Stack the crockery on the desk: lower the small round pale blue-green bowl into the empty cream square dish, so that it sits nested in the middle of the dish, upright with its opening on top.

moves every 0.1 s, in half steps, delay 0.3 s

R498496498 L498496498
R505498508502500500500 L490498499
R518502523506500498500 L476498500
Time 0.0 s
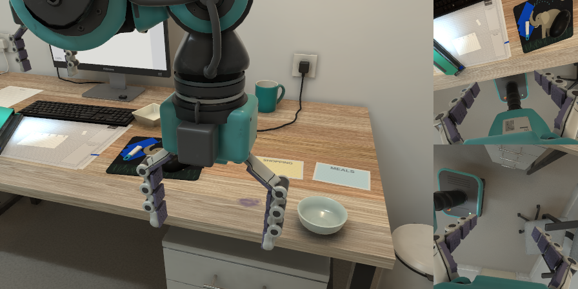C529 R501573327500600500596500472116e419450324 L406567453500600500596500472116e347458379

R535508548510500497500 L454498499
R555514568516500495500 L434496501
R568518587520500495500 L422496501
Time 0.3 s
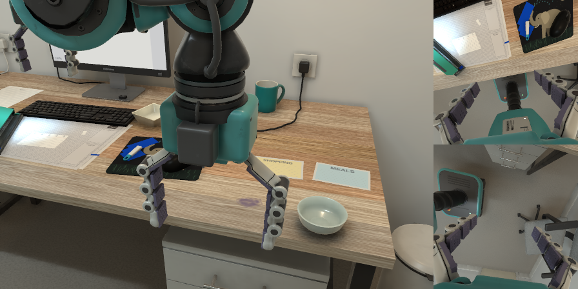C529 R501573327500600500596500472116e419450324 L406567453500600500596500472116e347458379

R579522601522500492500 L414496502
R586524606524500492500 L420498502
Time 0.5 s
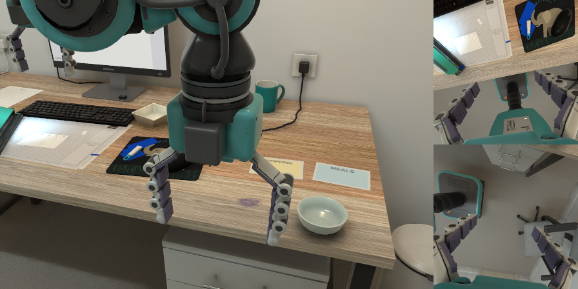C529 R503574330501600502596500472116e422450324 L403567453500600500596500472116e346457379

R588526610526500492500 L430498501
R588528610526500492500 L452498499
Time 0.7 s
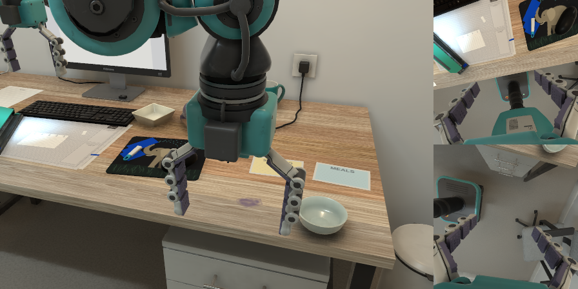C529 R508575336502600506596500472116e427451325 L398567453500600500596500472116e343456378

R588530610526500492500 L472496498
R586532610526500492500
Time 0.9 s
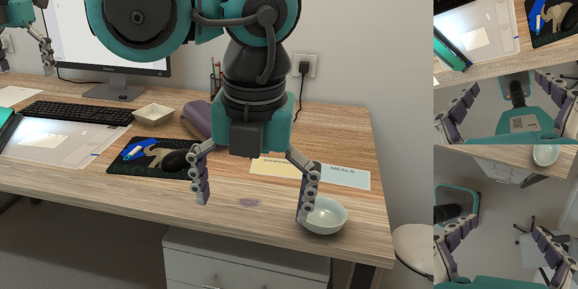C529 R515578344503599512596500472116e433453327 L391567453500600500596500472116e340455376

R586536608526500492500
R586540608526500492500
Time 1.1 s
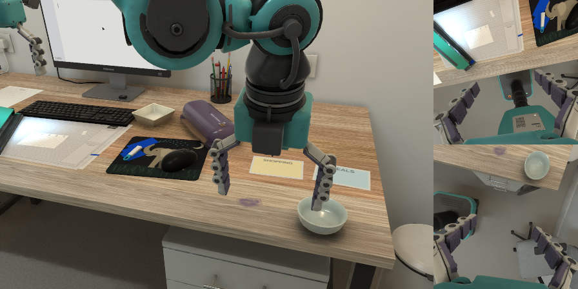C529 R522580353505598518596500472116e440455329 L387567453501600500596499472116e338454375

R584544606526500492500
R583550604528500492500
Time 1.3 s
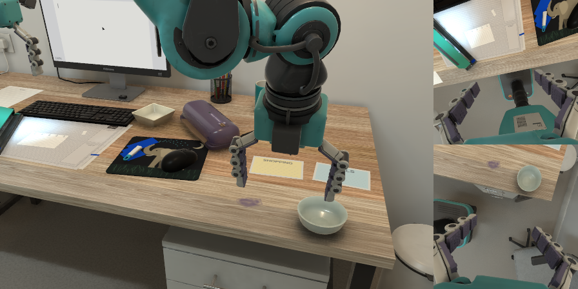C529 R529583361507597525596500472116e447459331 L385567453500600500596500472116e338454375

R579560601528500492500
R570568587524500492500
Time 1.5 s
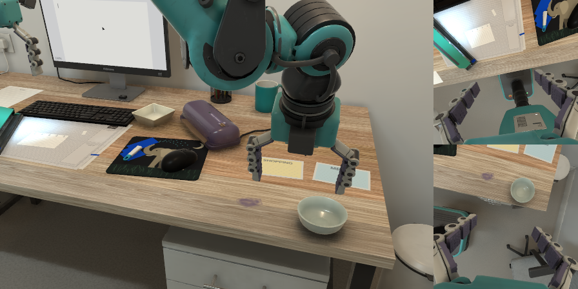C529 R536586370509595531596500472116e454463334 L385567453500600500596500472116e338454375

R557574570
R538568550510500495500
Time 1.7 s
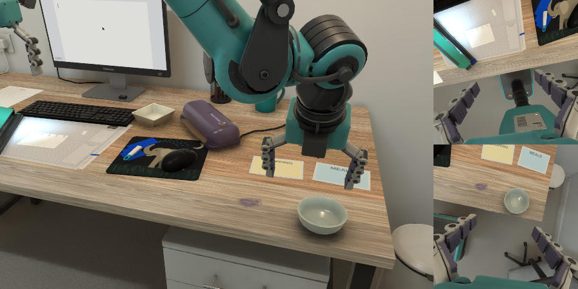C529 R543590378510592537596500472116e461468336 L385567453500600500596500472116e338454375

R522556529
R509538513
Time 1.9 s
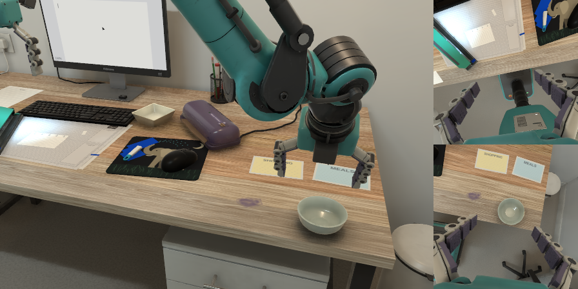C529 R549595386512589543596501472116e467474339 L385567453500600500596500472116e338454375

hold
hold
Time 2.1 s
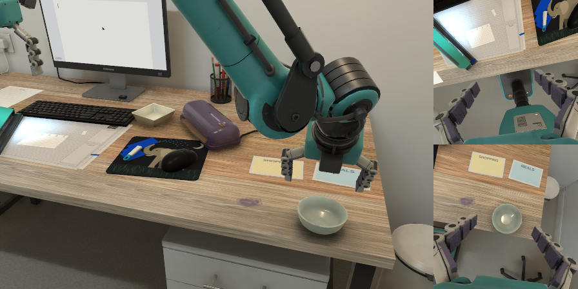C529 R553602391513588546596500472116e472480341 L385567453500600500596500472116e338454375

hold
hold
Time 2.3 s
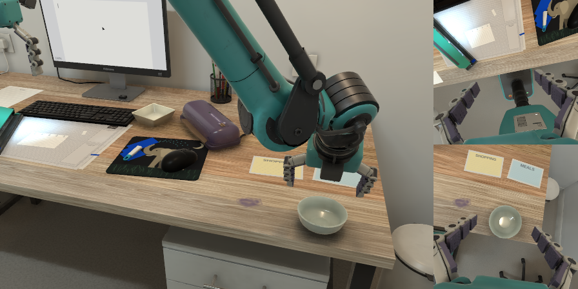C529 R554606392513587547596500472116e475483342 L385567453500600500596500472116e338454375

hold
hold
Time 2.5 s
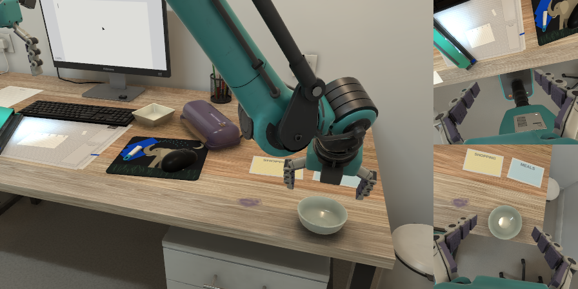C529 R554607392514587547596500472116e475484343 L385567453500600500596500472116e338454375

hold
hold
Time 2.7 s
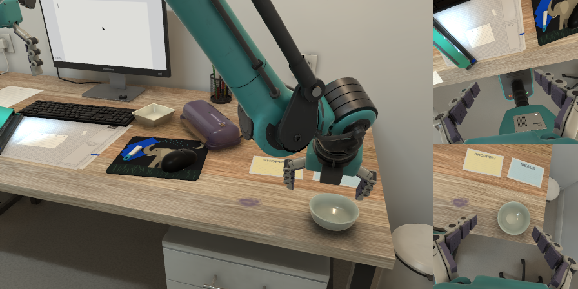C529 R554607392514587547596500472116e475484343 L385567453500600500596500472116e338454375

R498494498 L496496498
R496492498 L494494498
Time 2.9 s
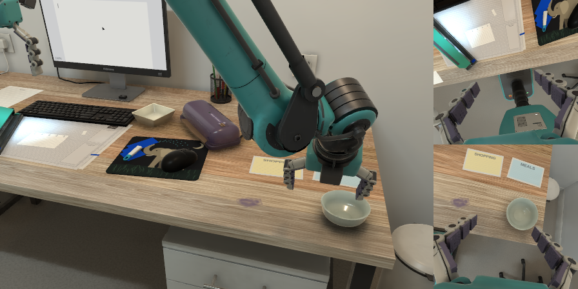C529 R554607392514587547596500472116e475484343 L385567453500600500596500472116e338454375

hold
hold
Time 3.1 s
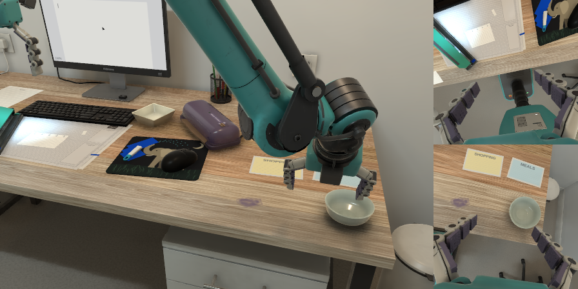C529 R554607392514587547596500472116e475484343 L385567453500600500596500472116e338454375

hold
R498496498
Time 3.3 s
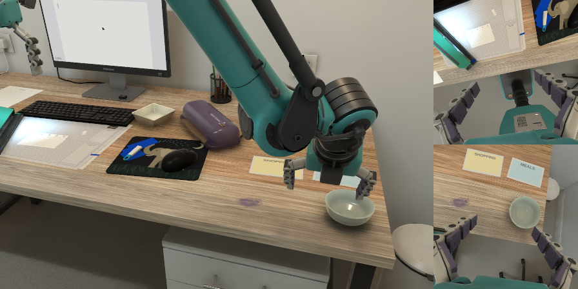C529 R554607392514587547596500472116e475484343 L385566453500600500596500472116e338454375

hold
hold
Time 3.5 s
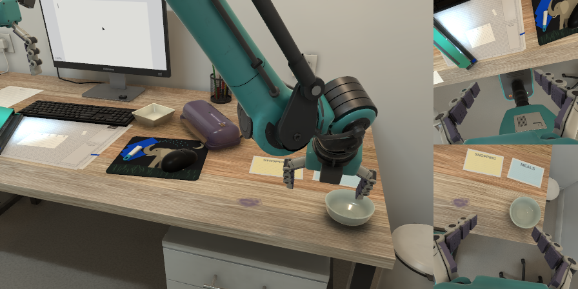C529 R554606392514587547596500472116e475483343 L385566453500600500596500472116e337454375

R514496505
R531496512
R556500524
R572508533500502500500
R579526539
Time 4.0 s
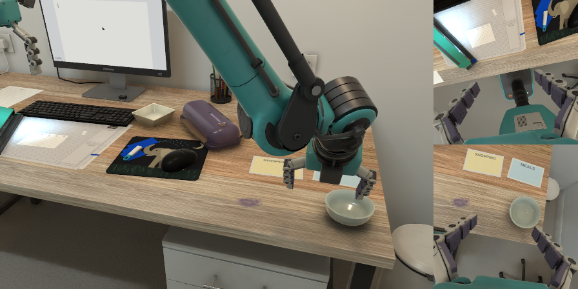C529 R554606392514587547596500472116e475484343 L385566453500600500596500472116e337454375

R575546539
R554560532
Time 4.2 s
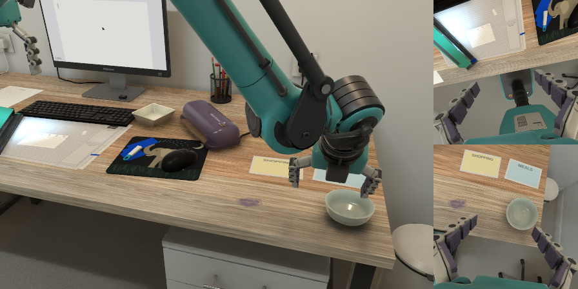C529 R558606394513587547596500472116e477486343 L385566453500600500596500472116e337454375

R532566524
R513554513
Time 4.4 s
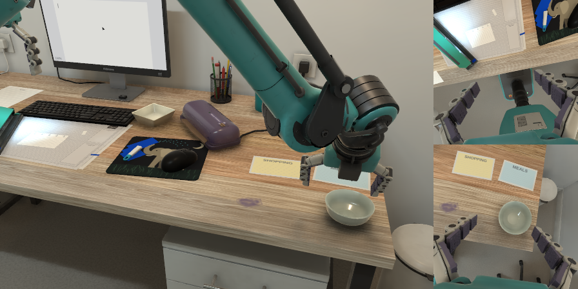C529 R565608397513587547596500472116e479490345 L385566453500600500596500472116e337454375

R502538506
R498520500
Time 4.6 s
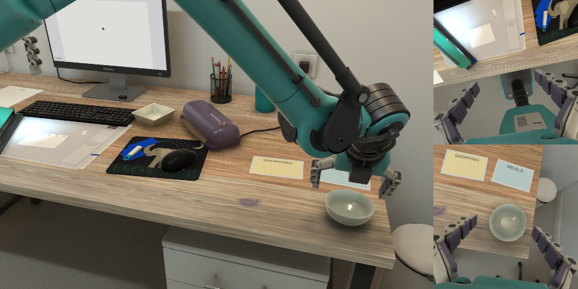C529 R570613400513588547596501472116e483497346 L385566453500600500596500472116e337454374

hold
R498500498
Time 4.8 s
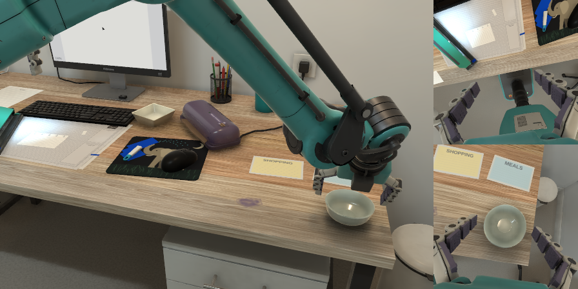C529 R572618401513587547596500472116e485502347 L385566453500600500596500472116e337454374

hold
R498496500498500500460
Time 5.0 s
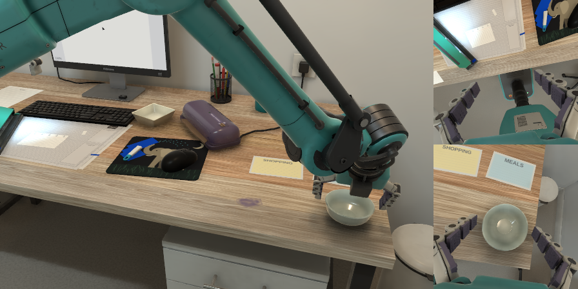C529 R572621402514587547596500471116e486504348 L385566453500600500596500472116e337454374

R498496500498500500460
R498496500500500500460
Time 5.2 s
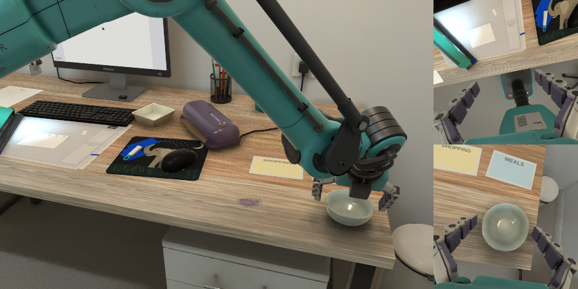C529 R572621402514587547596500471116e486504348 L385566453500600500596500472116e337454374

R498496498500500500460
R498496498500500500490
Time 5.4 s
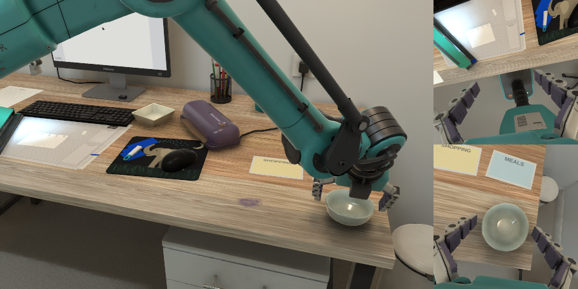C529 R572621402514587547596500471116e486504348 L385566453500600500596500472116e337454374

R498496498500500500490
R498496498500500500490
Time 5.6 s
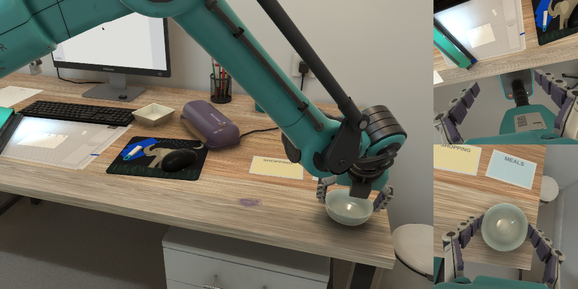C529 R572621402514588546596500471097e486504348 L385566453500600500596500472116e337454374

hold
hold
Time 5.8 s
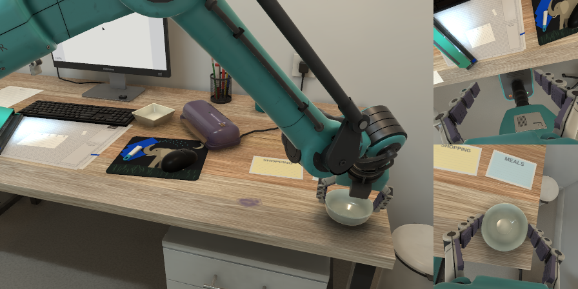C529 R572621402514588546596500471096e486504348 L385566453500600500596500472116e337454374

hold
hold
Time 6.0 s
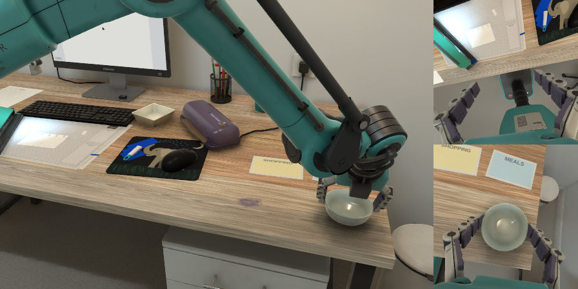C529 R572621402514588546596500471096e486504348 L385566453500600500596500472116e337454374

R496476502
R491456509
R474430524
R455414541
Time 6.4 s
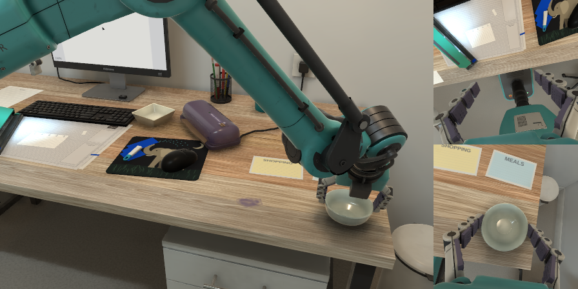C529 R572621402514588546596500471096e486504348 L385566453500600500596500472116e337454374

R434412561
R419418576
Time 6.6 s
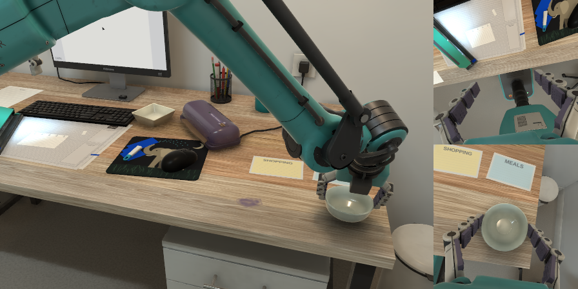C529 R572618402513588546596500471096e485503348 L385566453500600500596500472116e337454374

R410432586
R404442593
